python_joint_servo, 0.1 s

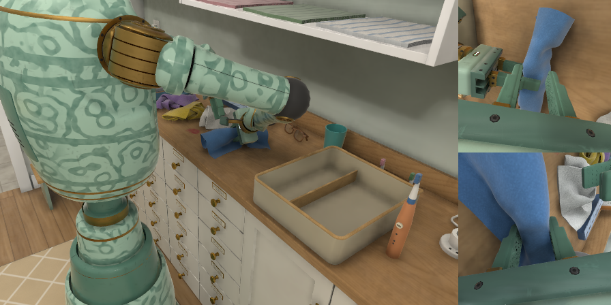R joints 77 25 -112 86 -75 14 -134, 479 28 49, 17 76 -63, 13 62 77, 35. L joints 75 41 -92 96 122 -61 49, 443 77 112, -10 -61 -78, 15 77 -62, 32. Torso joints 386. Base. Camera -200 -851 600, 52 70 -49, 81 -58 3
right.servo_j([1.337, 0.434, -1.947, 1.495, -1.310, 0.250, -2.340])
right.gripper.move(0.035)
left.servo_j([1.317, 0.715, -1.603, 1.680, 2.127, -1.057, 0.850])
left.gripper.move(0.032)
torso.move(0.386)
base.move(0.000, 0.000, 0.000)

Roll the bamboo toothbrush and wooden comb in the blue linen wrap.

right.servo_j([1.397, 0.423, -1.998, 1.516, -1.330, 0.255, -2.275])
right.gripper.move(0.031)
